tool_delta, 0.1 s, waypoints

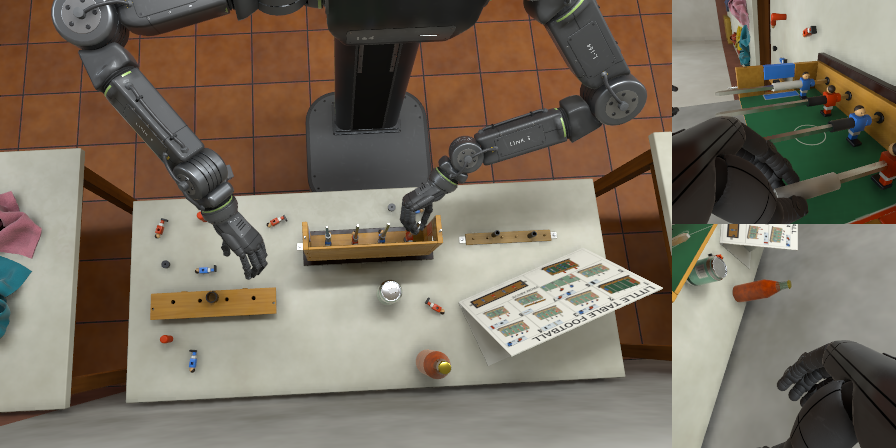R -187 959 138, -26 82 -51, 89 -1 -46, 51, tips 12 8 104, 18 71 105, 3 71 105, -10 71 103, -23 73 92. L 179 1122 238, 4 66 -75, 100 0 5, 7, tips 14 -28 104, 17 -49 105, 4 -46 106, -11 -42 102, -24 -43 92. Base. Camera 1946, 0 98 21, 100 0 0

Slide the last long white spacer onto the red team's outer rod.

R500500500500500500501t500500500i500500500m500500500r500500500 L524501522500498501493t501491497i500509497m500504498r500500500l500500500 B500500500
